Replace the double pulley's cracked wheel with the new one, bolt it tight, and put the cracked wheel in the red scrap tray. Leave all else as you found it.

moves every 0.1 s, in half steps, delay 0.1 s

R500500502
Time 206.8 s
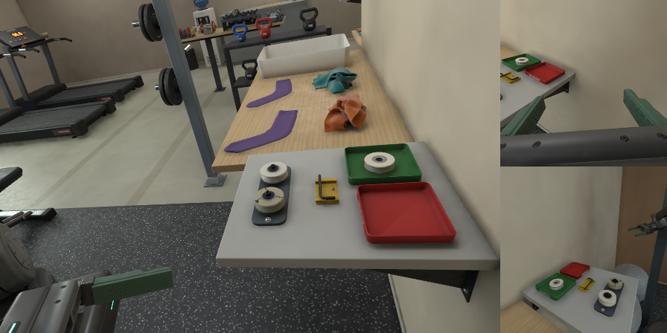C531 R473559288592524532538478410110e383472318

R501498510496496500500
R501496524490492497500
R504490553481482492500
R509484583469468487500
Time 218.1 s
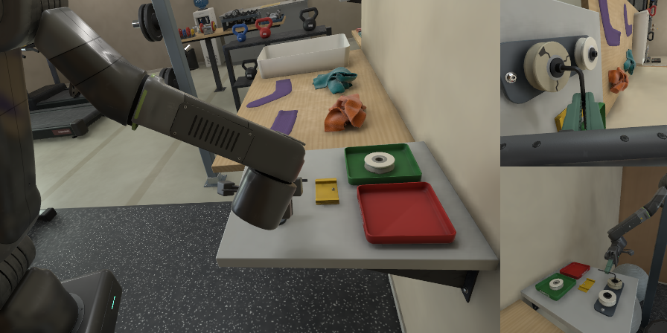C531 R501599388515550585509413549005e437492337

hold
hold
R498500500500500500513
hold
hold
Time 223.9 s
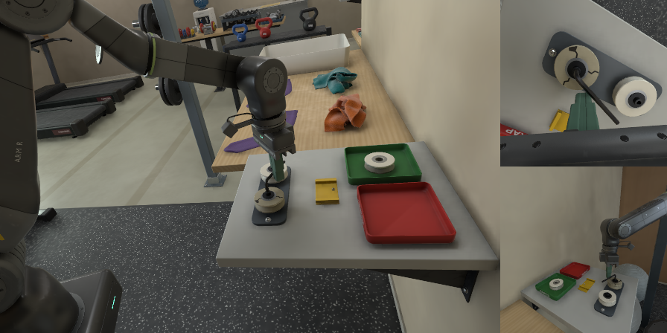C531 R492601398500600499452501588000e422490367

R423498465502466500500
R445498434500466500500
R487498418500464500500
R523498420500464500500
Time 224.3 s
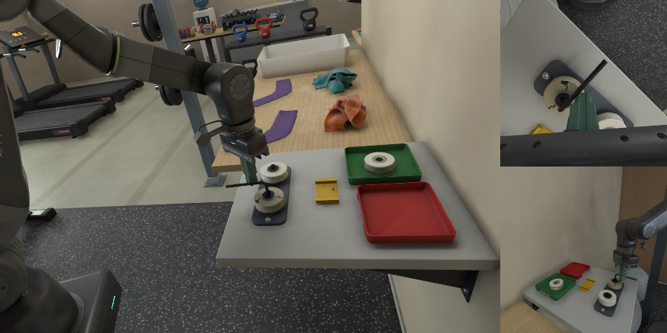C531 R481600389500600500433500574000e414483360

R558498444500466500500
R579498474500466500500
R579500517500466500500
R563500553498464500500
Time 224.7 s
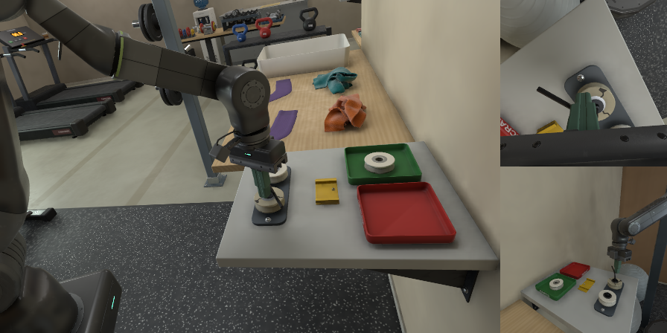C531 R496600381500600501415499552000e423488359

R524498577498464500500
R485498583500466498500
R447496563502466498500
R422496534500466500500
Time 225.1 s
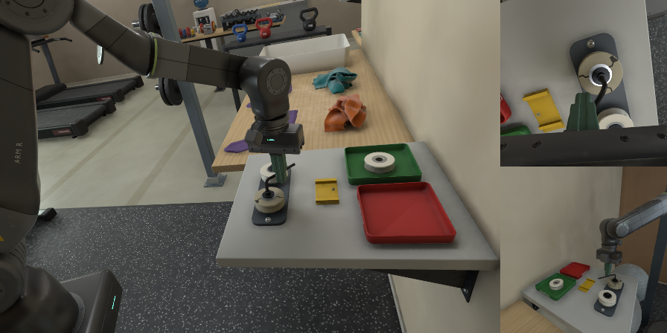C531 R495600397500600500404500528000e423490366

R418496491500466500500
R429498454500464500500
R462500425502464500500
R497500415502466500500
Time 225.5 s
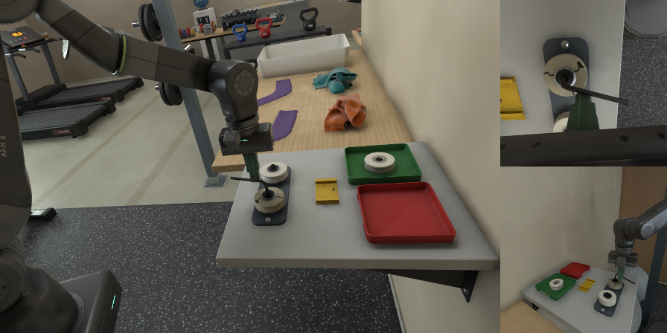C531 R481600392500600500400500505000e414484361

R538498428500466500500
R567498453498466500500
R581498493498466500500
R575500530500464500500
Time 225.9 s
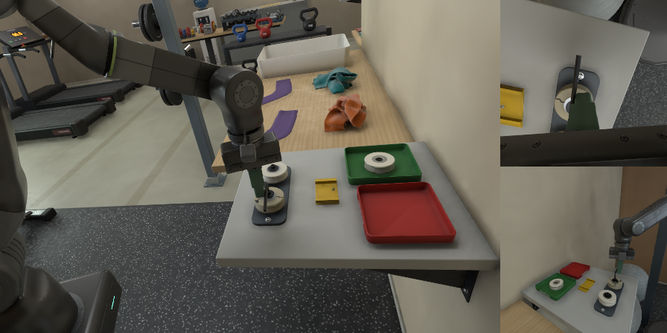C531 R491600379500600500402500479000e421486358

R547498566500464500500
R511498582500466500500
R470498575500466498500
R436498555500464498500
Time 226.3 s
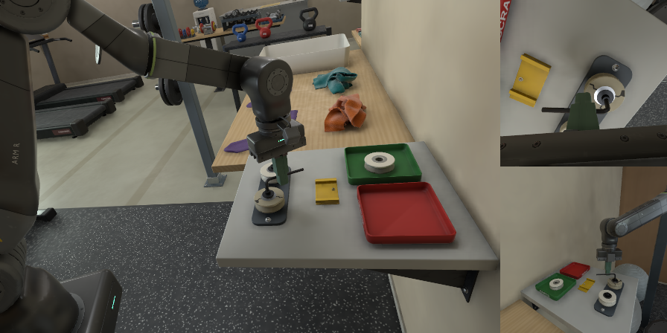C531 R497600395500600500412500452000e425491366

R418496517500464500500
R418496477502466500500
R442498439502466500500
R473498419500466500500
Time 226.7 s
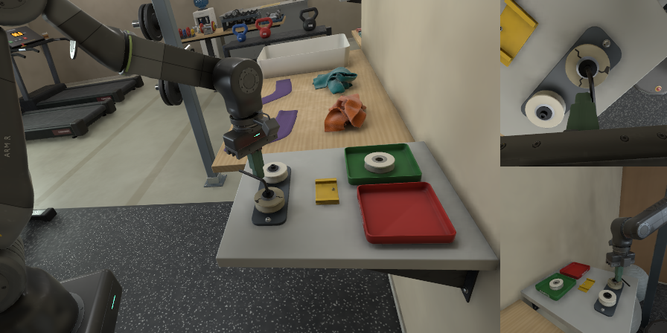C531 R483600394500600500426500433000e415484362

R515500419500466500500
R550498433500466500500
R576498468500464500500
R582498507498464500500
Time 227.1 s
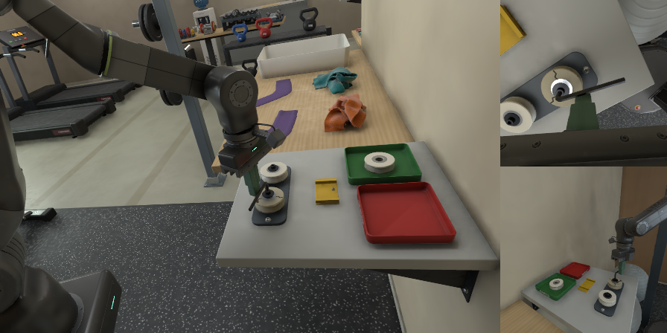C531 R488599379500600501446501416000e419485357

R565500547498466500500
R536500574500466500500
R493498582500464500500
R456496572500464498500
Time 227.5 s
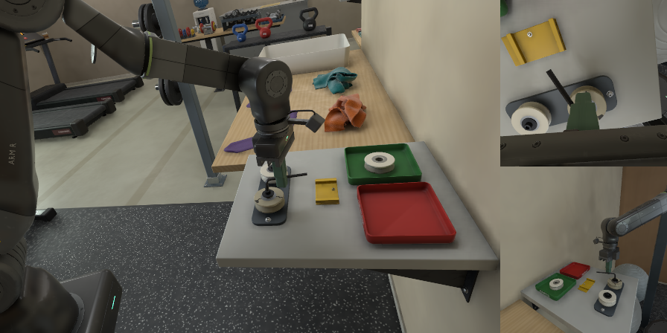C531 R500600390499600500469500405000e426491365

R427496540502466498500
R415498503502466500500
R425498466500470500500
R446498444500478500500
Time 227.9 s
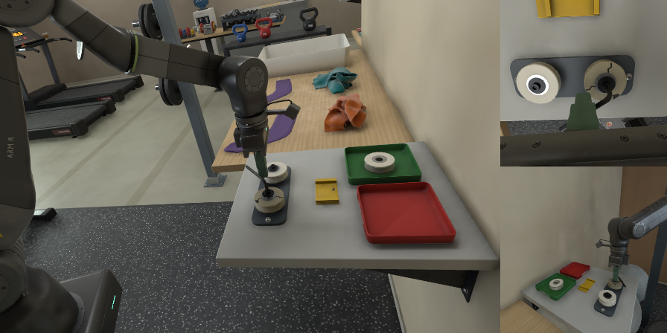C531 R485599397500600500495500400000e416485364

R472498439500486500500
R492500443
R503500458
R505498472
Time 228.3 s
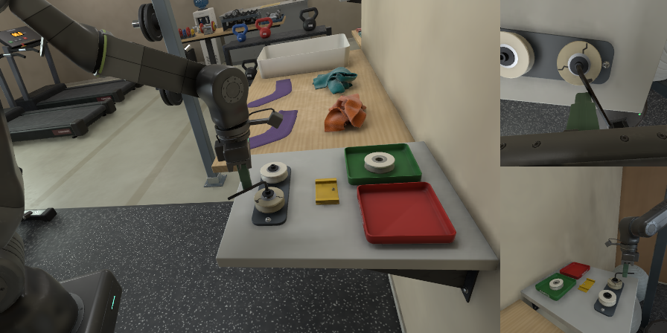C531 R480599384500600500504500400000e413482358

R503498488
R500498498
R498498502
R496500504
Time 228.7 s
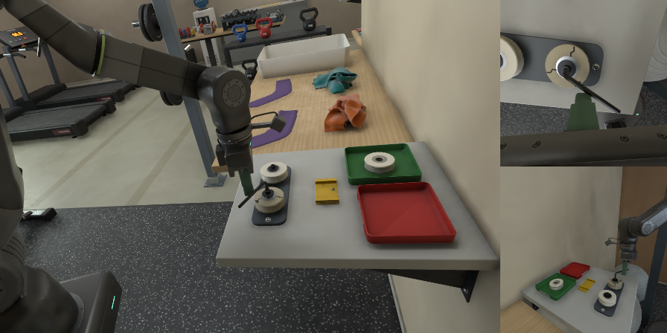C531 R481599383500600500504500400000e413482358

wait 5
R498498498
hold
hold
R498490498
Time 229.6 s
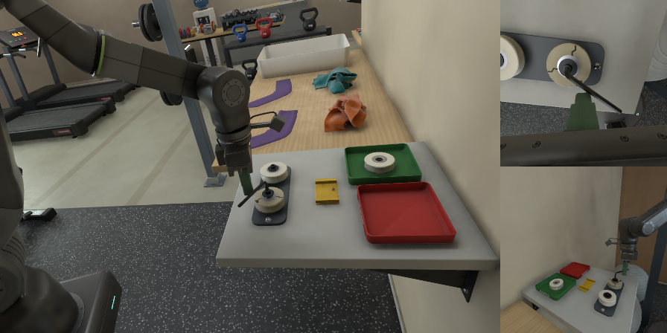C531 R480599383500600500504500400000e413482358

R498482500
R498472500498498500500
R496466500494494497519
R496472500483486490500
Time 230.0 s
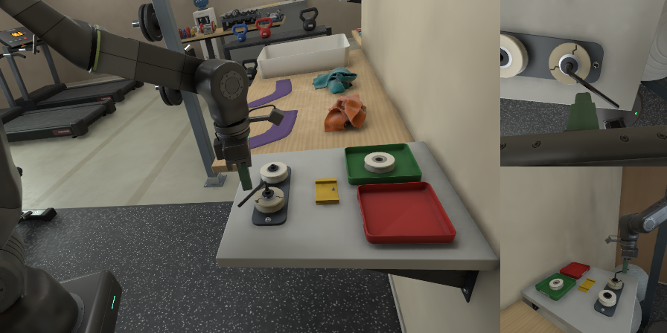C531 R480594383501600498505498400000e410481357

R494484497470476483500
R497496494458468477500
R499500492453462473500
R499502494453460473500
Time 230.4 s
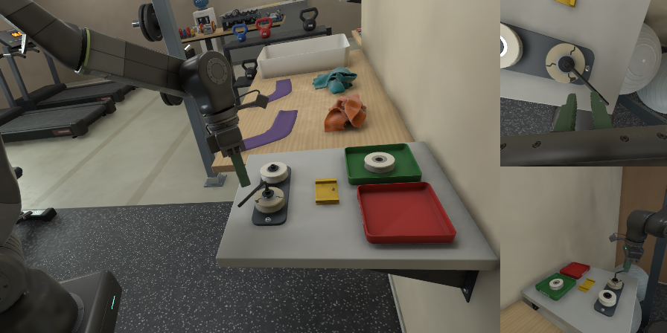C531 R480593382523592469527463411019e406481362

R498502496453460473500
R498504496451460472500
R500504496451460472500
R500504498453462473500
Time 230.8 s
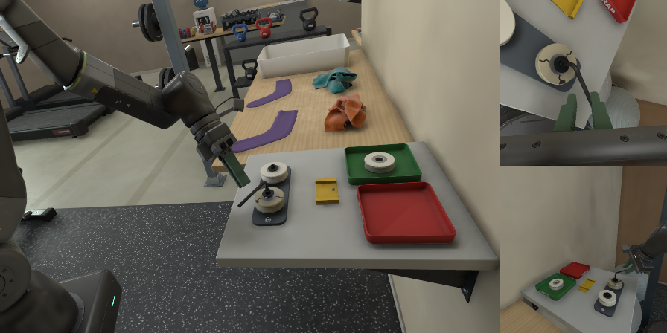C531 R480594382548573452538433436019e405484370

R500502500456464475500
R500502500466472480500
R500500500477482487500
R500500498489492493500
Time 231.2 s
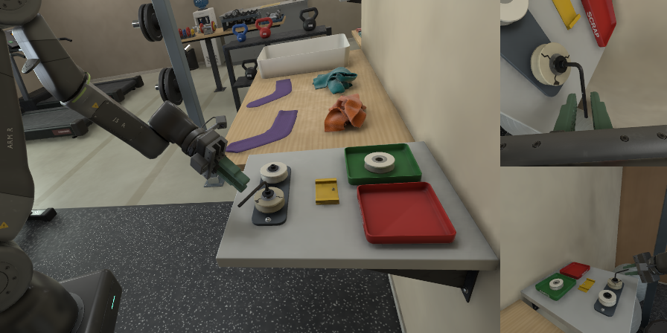C531 R480594382568552447537414464019e407488377

hold
hold
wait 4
R500498496
hold
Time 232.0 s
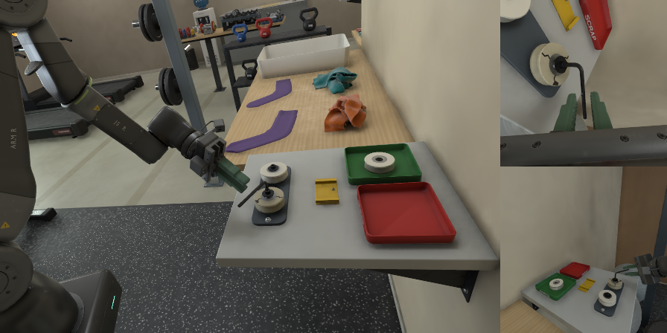C531 R480594382569550447537413466019e408488378

hold
hold
R500502496500498500500
R505504492
R509506489
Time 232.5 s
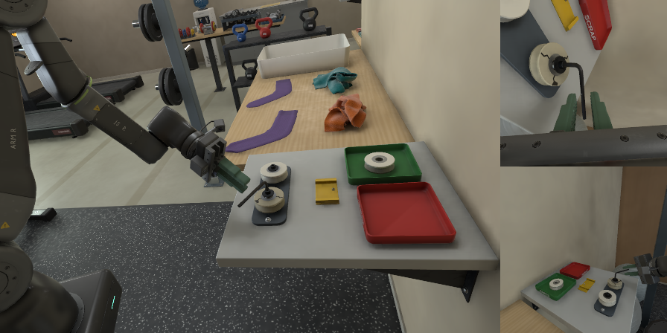C531 R480595382569550448537413466019e408488378

R513510487500498500500
R514512485
R514510485
R511506491
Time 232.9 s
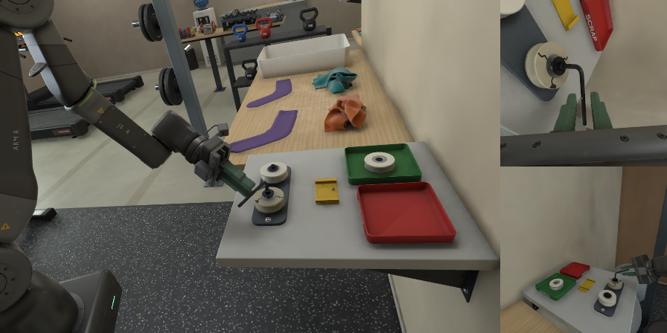C531 R483597379570550448537413467019e411489377

R507502495
R502500496
hold
R498500498
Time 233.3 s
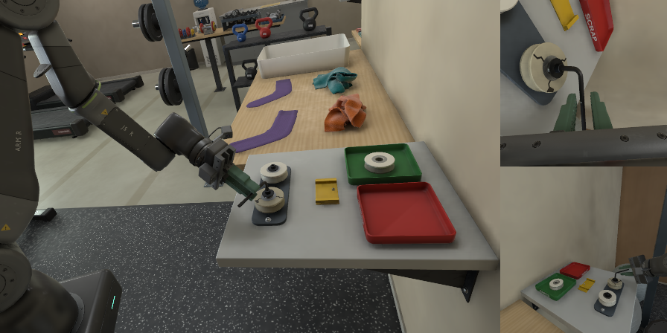C531 R485598378570550448537413467019e412490377

R498500498500500500481
hold
hold
hold
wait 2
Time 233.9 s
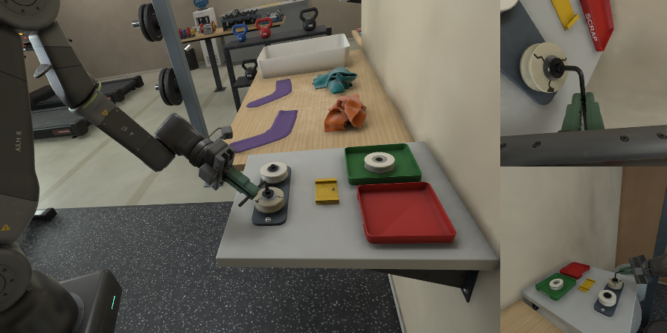C531 R485598378570550448537413467005e412490377

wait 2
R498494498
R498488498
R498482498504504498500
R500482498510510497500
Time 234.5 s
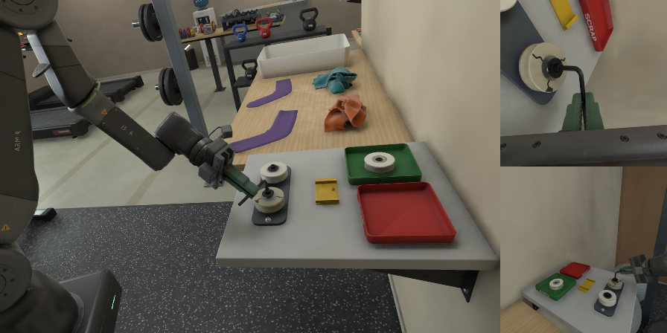C531 R485596378569550448537414466005e411489376

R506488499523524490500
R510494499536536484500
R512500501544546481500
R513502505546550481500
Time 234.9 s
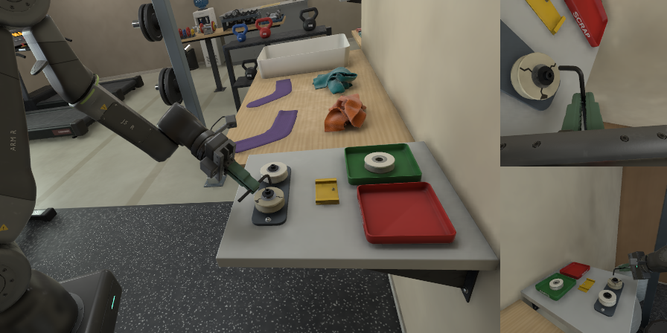C531 R486594378563555445521420443006e411488375

R517504510548552481500
R519502512549552479500
R523502515551552479500
R524502519551550479500
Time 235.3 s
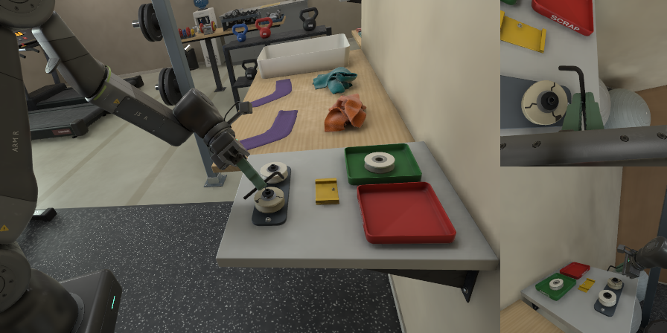C531 R490595381550567445483446418005e413489375

R526502521549550479500
R530504521549552479500
R534510524551552479500
R537518526551550479500
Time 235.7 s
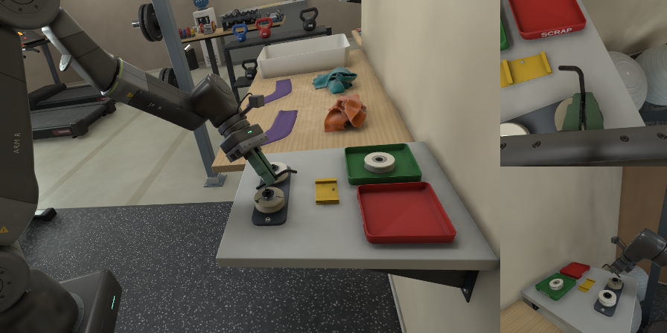C531 R497597386542578455445483419005e417490374

R540524524549550479500
R542528525549550479500
R544528523551552479500
R548526521551552479500
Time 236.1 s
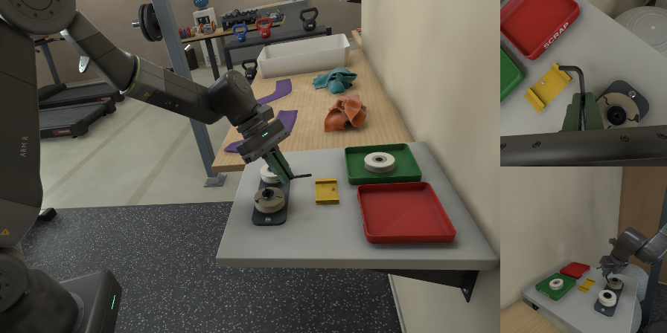C531 R506603392540586469418519446005e423493374

R550524520551550479500
R550522518549550479500
R549520513546548481500
R541520511540540484500
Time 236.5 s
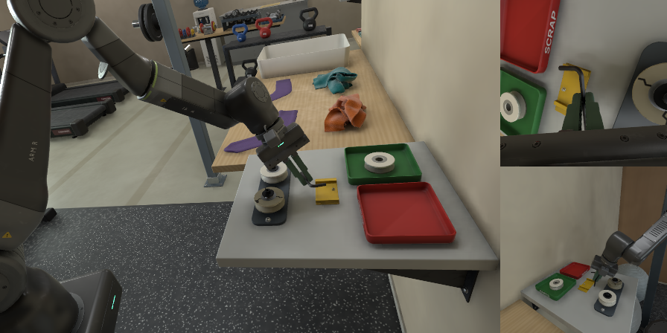C531 R518609396546588487411546497005e429497374

R528516505525526489500
R512512501513512493500
hold
R498498498502502498500
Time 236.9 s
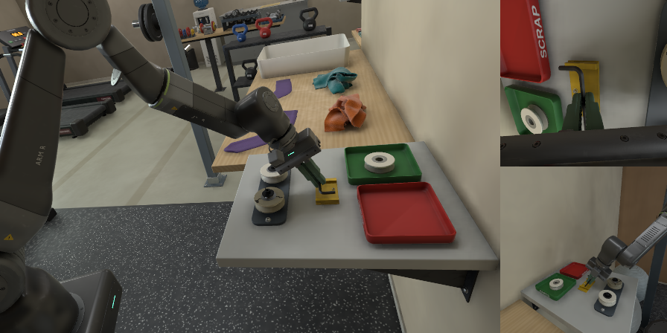C531 R522612397549587492414550514005e432499373

hold
R498498498500500500500
hold
hold
R498502500498502502500
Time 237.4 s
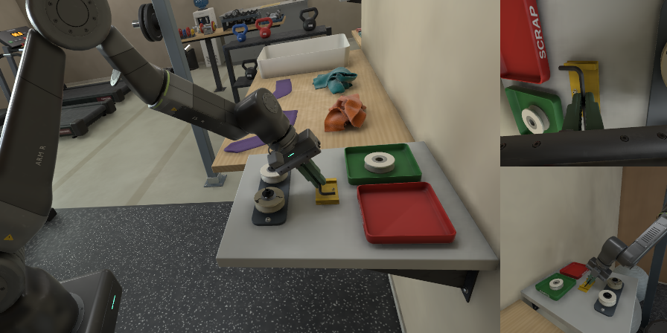C531 R522612397549587492415550514005e432499373

R498506500496502502500
R498512500496502502500
R498514500496504502500
R498512500
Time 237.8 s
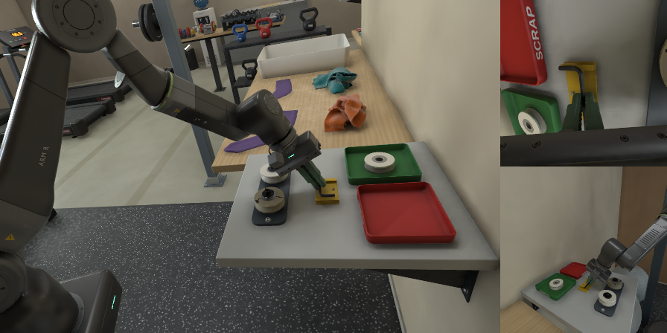C531 R522614397548587488414549515005e433501375

R498506500
hold
hold
R498502498500500502510
R498502498500500502508
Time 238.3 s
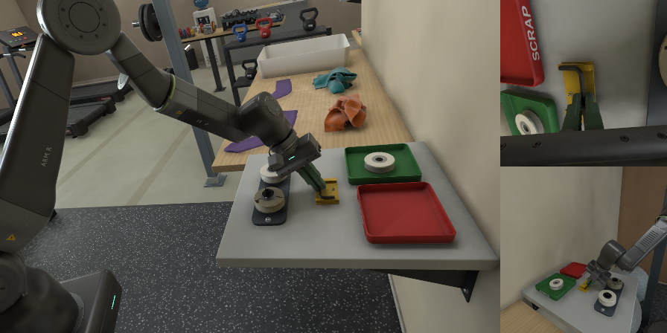C531 R522615398548587488414549515005e434501376

hold
hold
hold
hold
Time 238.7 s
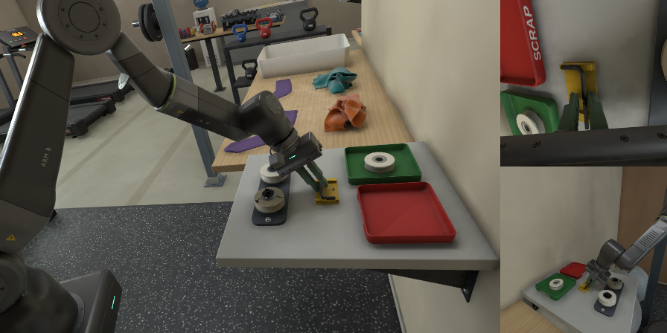C531 R522614398548587488414549515012e434501376

R492502499
R488494499
R484482500
R480468502
R472462499504508502513
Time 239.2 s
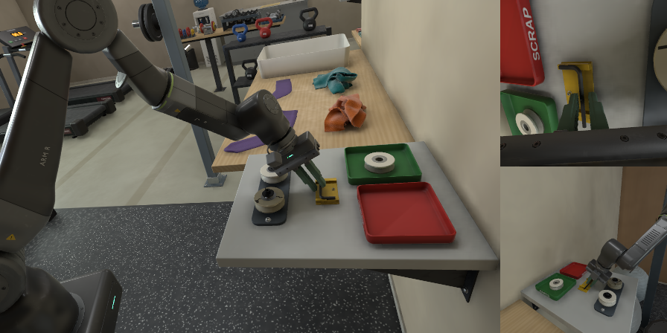C531 R520612398547587488414549515013e431499375

R464462494509522509500
R455466485512538515500
R446470478518552520500
R438474475522560522500
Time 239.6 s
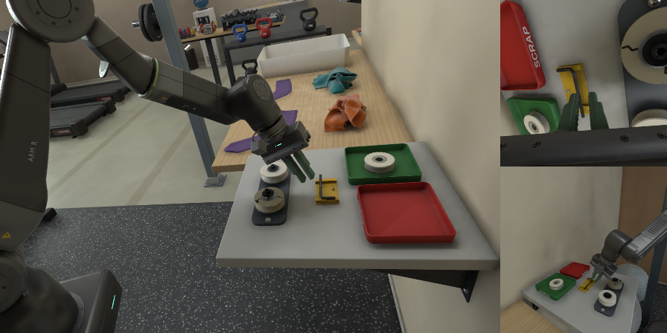C531 R512605396538591486416540535021e425493372

R439478473523562525500
R438480475525564527500
R438484475523564527500
R444490478521560524500
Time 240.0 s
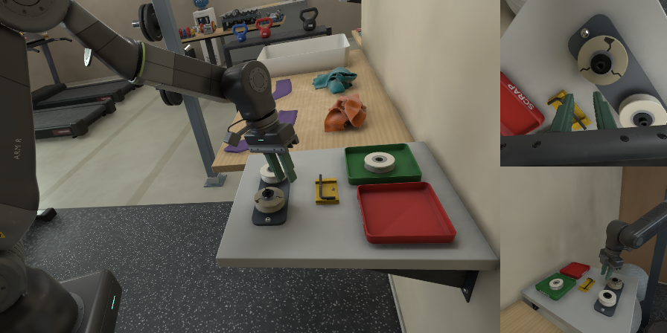C531 R499600391515598491437517576026e421489366

R454500483518550520500
R467512486513534513500
R483524492505516507500
R492524497502506502500
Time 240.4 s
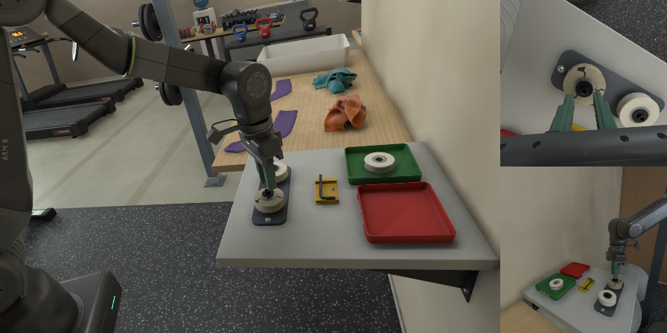C531 R490602388501600500463500593026e421488363

R498518500
R498508498
R498502498
R498498498500500500474
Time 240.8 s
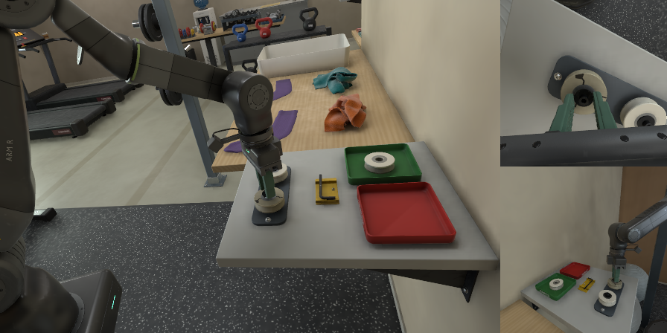C531 R490605388500600500464500593026e422488363

hold
hold
hold
hold
hold
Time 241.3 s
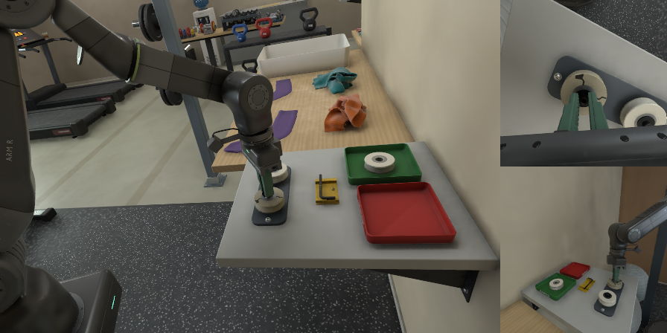C531 R490605388500600500464500593012e422488363

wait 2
R498498498500484500500
R498498498500464500500
R498498498500442500500
R498498498500422500500
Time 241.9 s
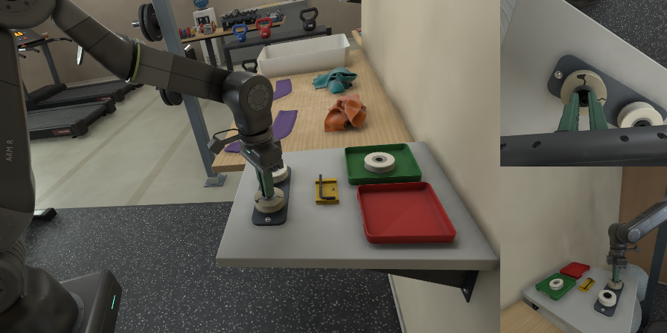C531 R490605388500600500442500582012e422488363

R498498498500412500500
R498498498500408500500
R498498498500406500500
R498498498500406500500
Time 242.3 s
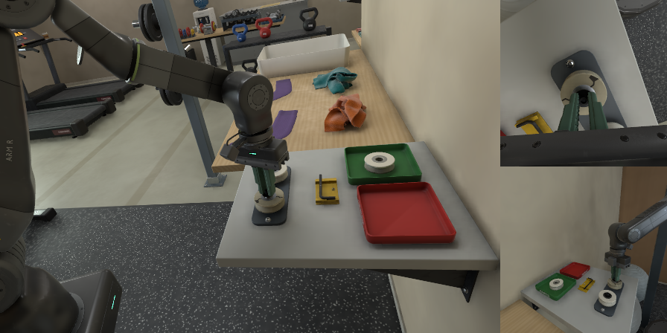C531 R490605388500600500404500528012e422488363

R498498498500408500500
R498498498500408500500
R498498498500408500500
R498498498500408500500
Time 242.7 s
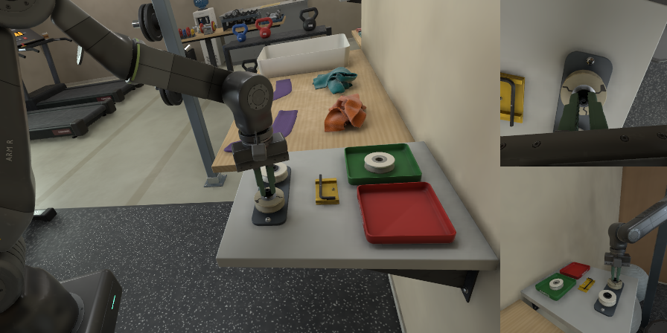C531 R490605388500600500408500461012e422488363

R498498498500406500500
R498498498500406500500
R496496498500408500500
R496496498500408500500
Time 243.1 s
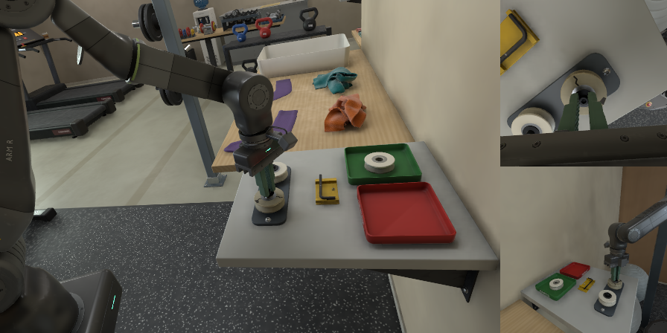C531 R490605388500600500447500415012e422488363

R498498498500408500500
R498498498500410500500
R496498498500426500500
R496496498500446500500
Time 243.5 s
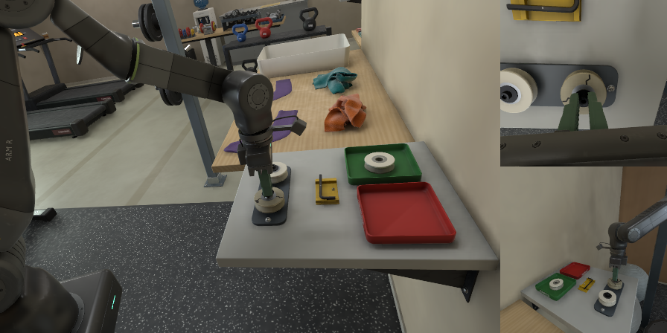C531 R490605388500600500510500400012e422488363

R496496498500470500500
R496496498
hold
hold
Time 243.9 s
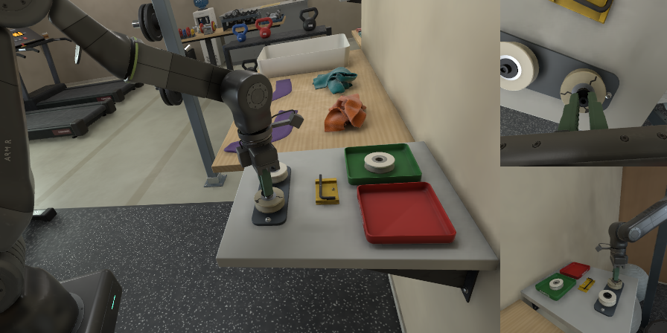C531 R490604388500600500528500404012e422488363

hold
hold
R500498500
hold
R498498500
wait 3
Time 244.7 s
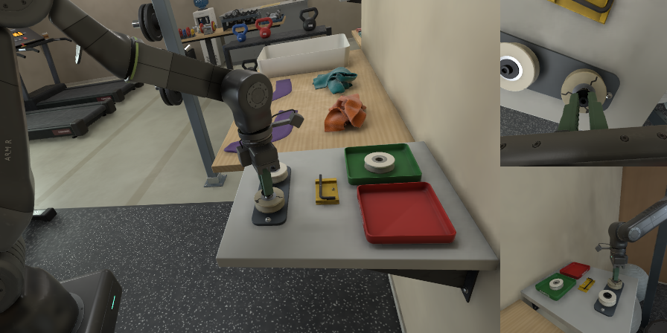C531 R490604389500600500528500404012e422488363

R500494498
R502490500500504500500
R512488501500518500500
R524490503500532500500
R538496506500550500500
